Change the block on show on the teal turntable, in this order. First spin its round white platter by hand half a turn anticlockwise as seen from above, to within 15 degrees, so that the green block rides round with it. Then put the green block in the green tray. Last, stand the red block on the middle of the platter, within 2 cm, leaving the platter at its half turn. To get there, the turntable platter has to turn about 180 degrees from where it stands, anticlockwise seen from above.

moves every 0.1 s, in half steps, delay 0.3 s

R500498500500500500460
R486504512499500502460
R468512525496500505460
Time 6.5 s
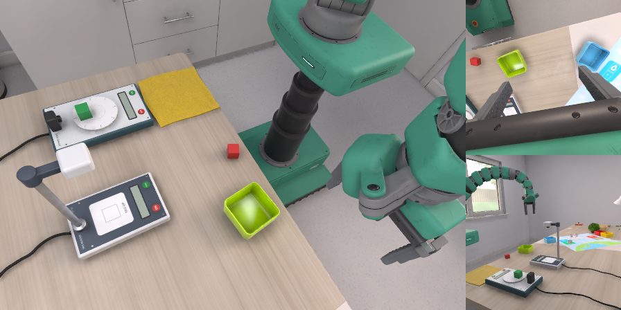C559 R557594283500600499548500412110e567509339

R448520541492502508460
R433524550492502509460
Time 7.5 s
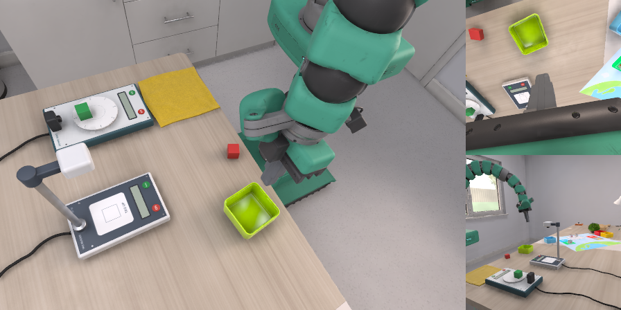C559 R523609306485598486546494411000e553506358

R421532558490504513500
R423532559490504513500
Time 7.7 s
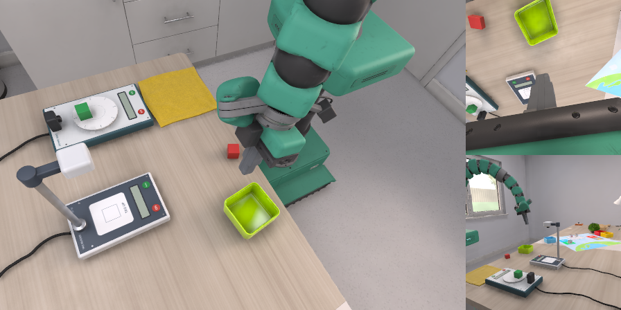C559 R515612313481597483545493411000e548507362

R420530555492502514500
R421530558493502512500
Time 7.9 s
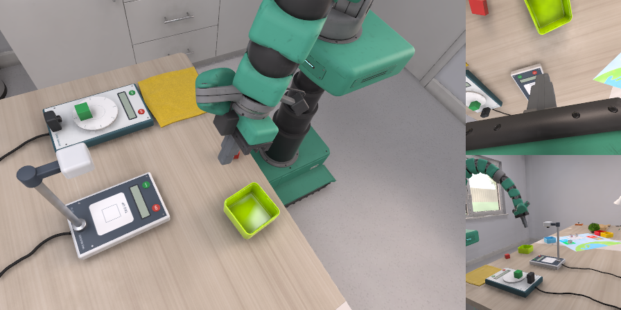C559 R506616319477595480545492411000e543509366

R420530560491502511500
R419530559490502513500
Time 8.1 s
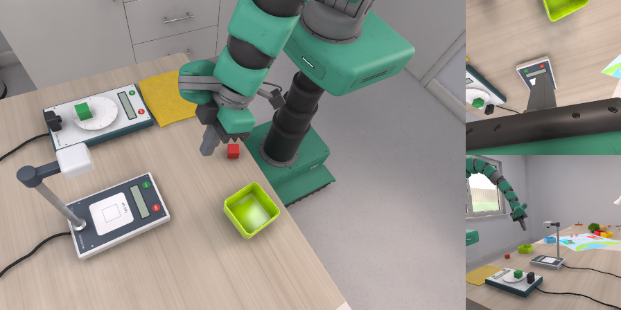C559 R497620325472593477544491411000e538511370

R419532557490502513500
R421532558491504511500
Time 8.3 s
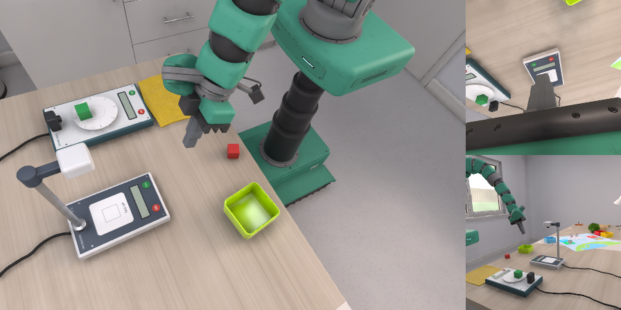C559 R488623332468591474544489411000e532513374

R420530560491504511500
R419530557490502513500
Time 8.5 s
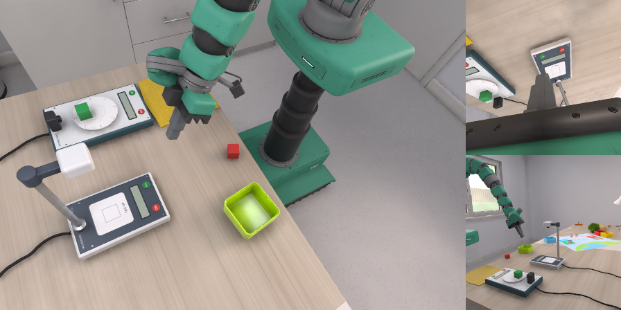C559 R479627338464588470544488411000e526517378

R417530556490502513500
R419532559492504514500
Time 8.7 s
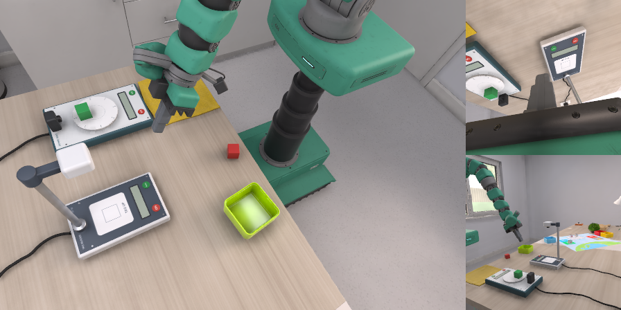C559 R471631344461586468544487411000e519521382

R418536554492504514500e441552531
R420540544491502511500e437558530
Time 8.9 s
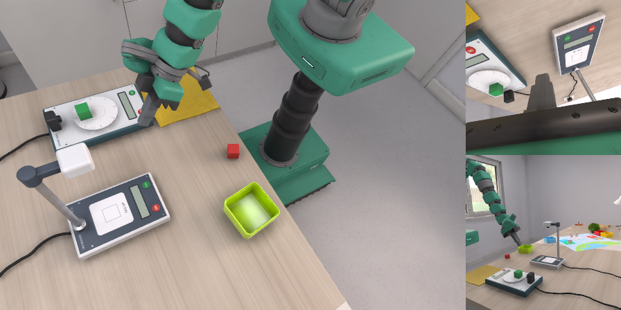C559 R461634350457583465544485411000e511525388

R419548537491502511500e436566527
R423554524491502511500
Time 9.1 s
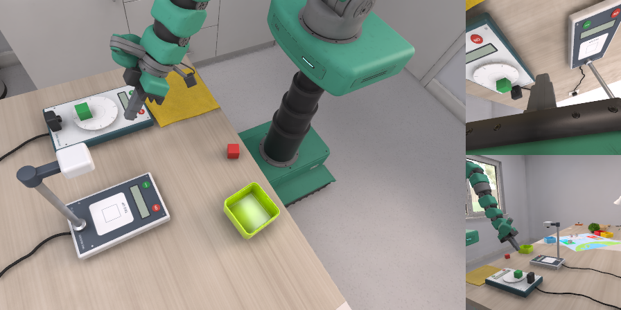C559 R452639356453580463543485411000e504530392

R436550512493502510500
R455540505495502507500
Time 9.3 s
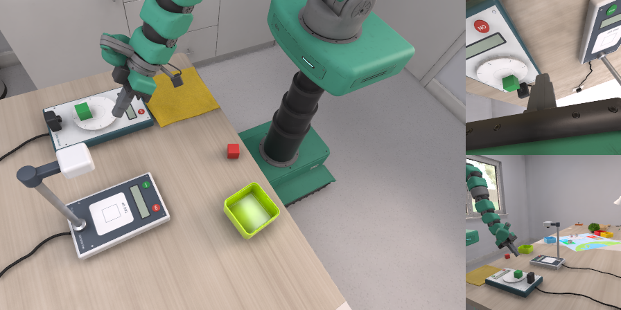C559 R443644361450577460544483412000e497537396

R474520500498502506500
R489506500
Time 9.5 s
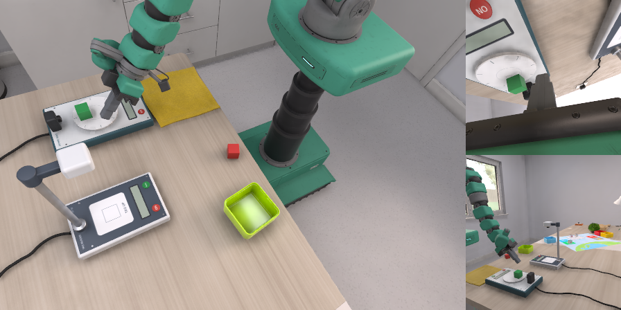C559 R436651362447574459544482412000e490545398

hold
hold
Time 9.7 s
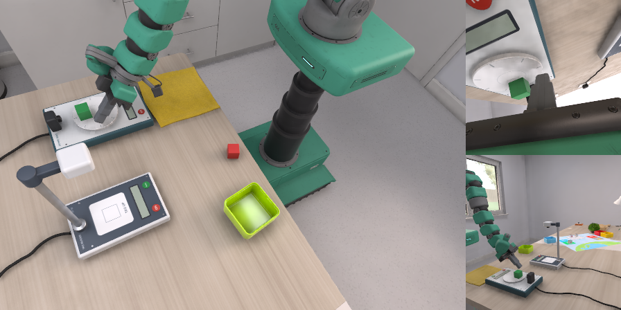C559 R433653362446573458543482412000e488548398

hold
hold
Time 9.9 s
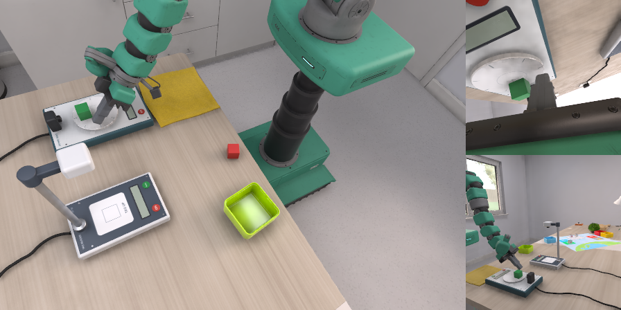C559 R432653362446573458543482412000e488549397

hold
R502496501
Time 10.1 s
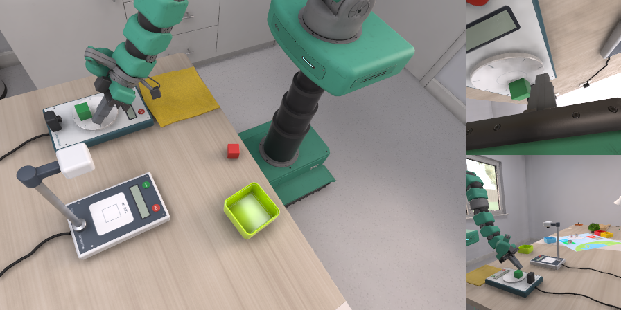C559 R432653362445573458543482412000e488549397

hold
hold
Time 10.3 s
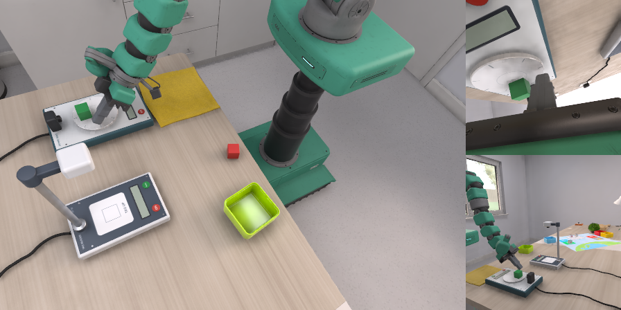C559 R432653362445573458543482412000e488549397

hold
R500498500
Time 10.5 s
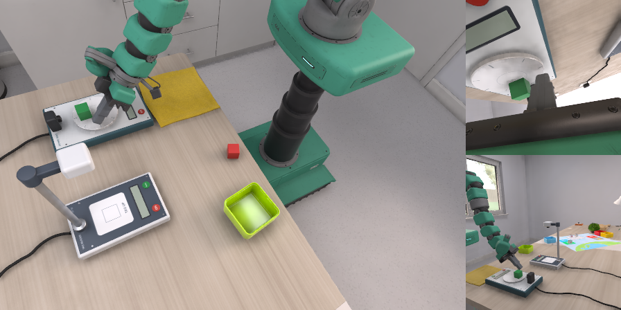C559 R433653362445573458543482412000e488549397

R500502500
R500506500
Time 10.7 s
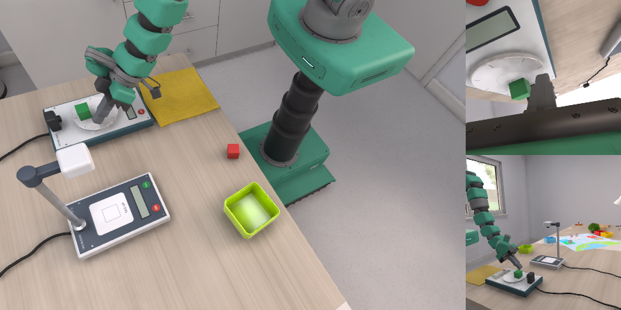C559 R432653362445573458543482412000e488549397

R499508502
R501506503
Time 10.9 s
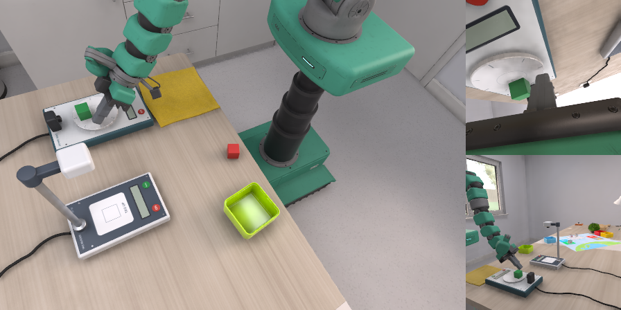C559 R432654362445573458543482412000e488549397

R501506503
R500506500
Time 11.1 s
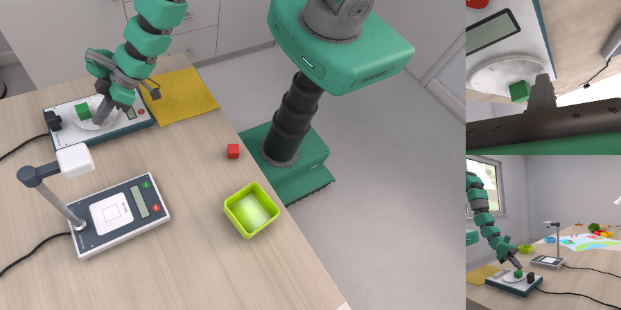C559 R432655362445573459543482412000e488550397

R500508500
R502496501
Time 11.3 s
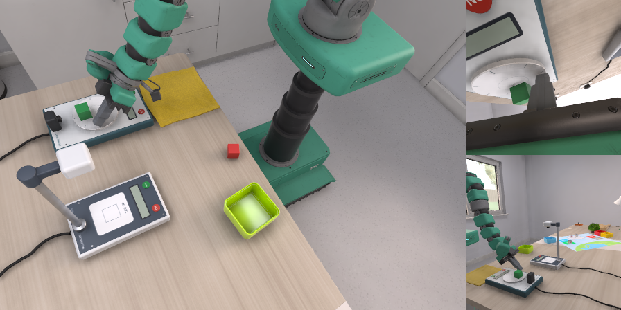C559 R432656362445573459543482412000e487551397

hold
hold
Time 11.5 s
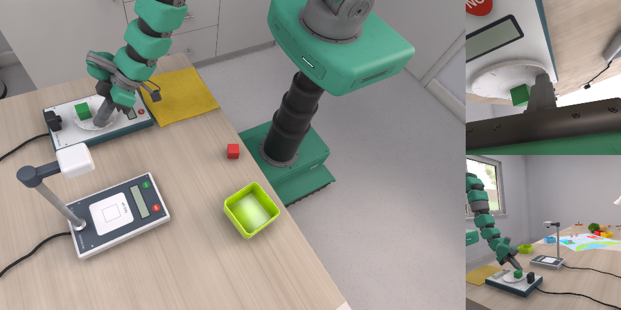C559 R432656362445572458543482412000e487552396

R500498500
hold
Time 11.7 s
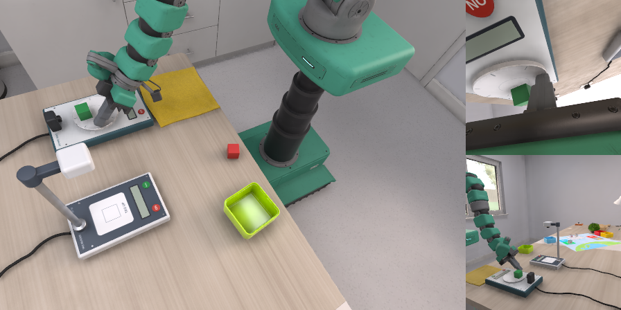C559 R432656362445573459543482412000e487551397

hold
R505500504
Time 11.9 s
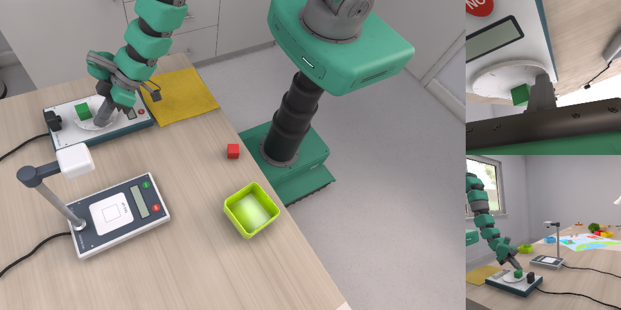C559 R432656362445573459543482412000e487551397

R511502509
R519502521
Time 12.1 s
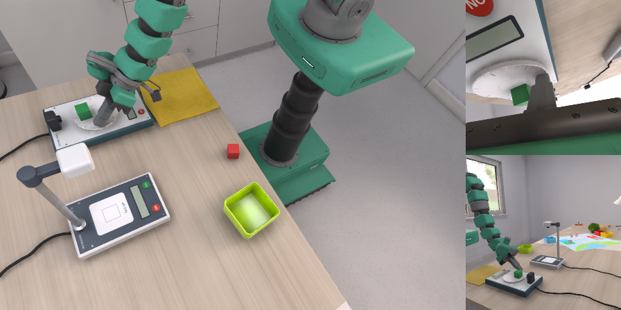C559 R432656362445573459543482412000e487551397

R522502531
R517502542
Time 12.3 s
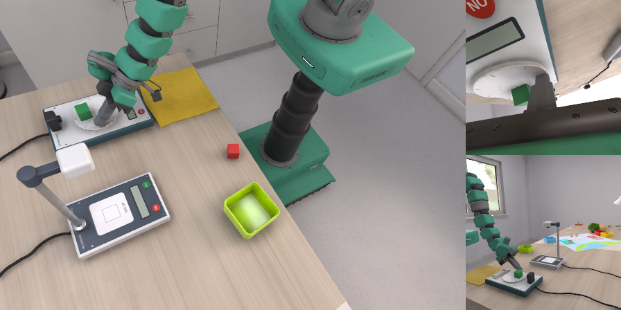C559 R434656363445572458543482412000e488551397

R512504549
R500504550
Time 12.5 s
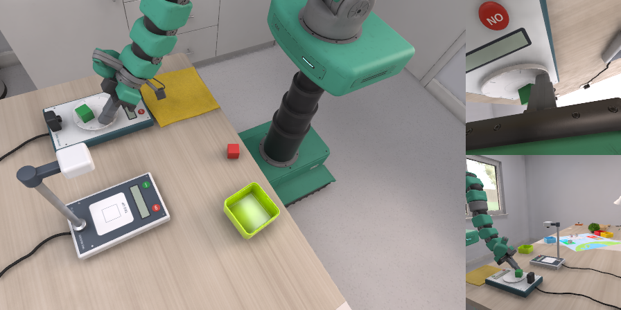C559 R436656366445572458544482412000e489551399

R489504545
R478502543
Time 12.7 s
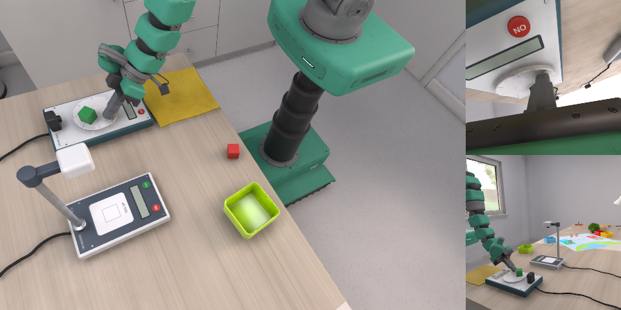C559 R437656372445572458544482412000e488550403

R469502537
R463504526
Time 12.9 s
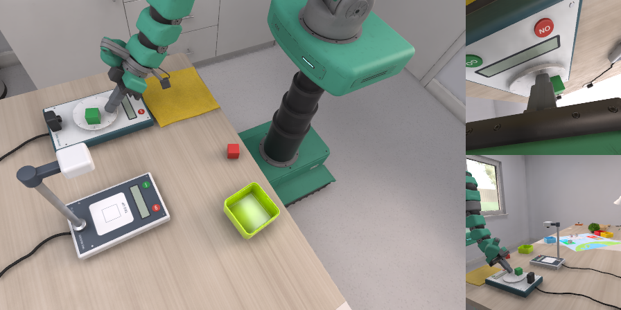C559 R436656376445572458544482412000e487550408

R460504518
R457502508
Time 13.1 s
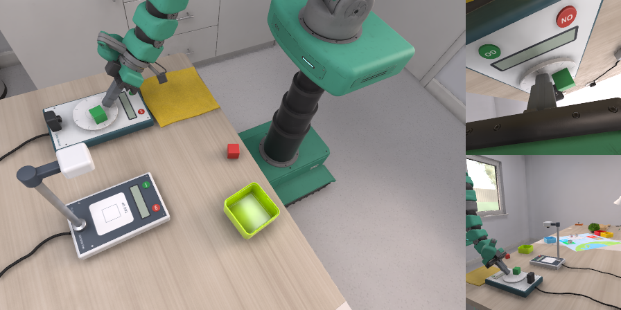C559 R432656380445572458544482412000e484551413

R459502500
R471502496
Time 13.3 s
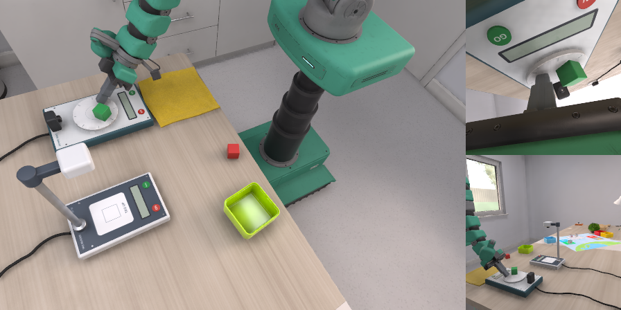C559 R427656382445572458544482412000e481552416

R484502497
R489502500
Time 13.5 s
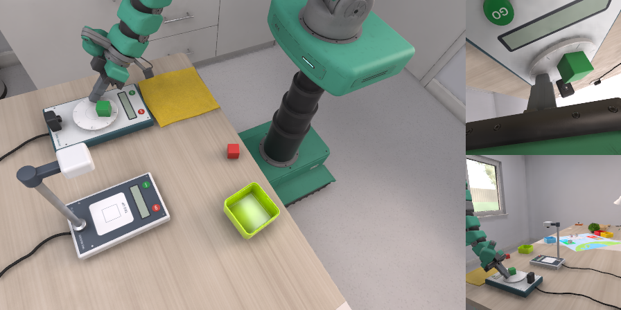C559 R423656381446573458544482412000e479552418

hold
hold
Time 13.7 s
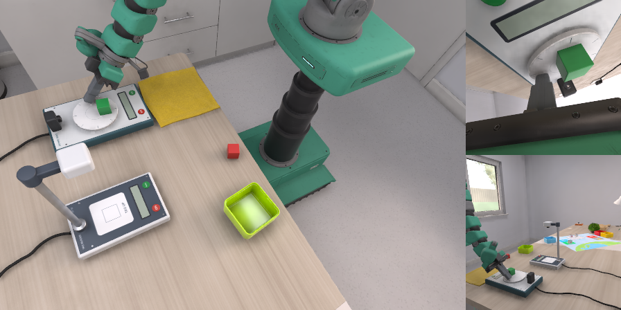C559 R421656381446573458544482412000e478553418

hold
R499482502
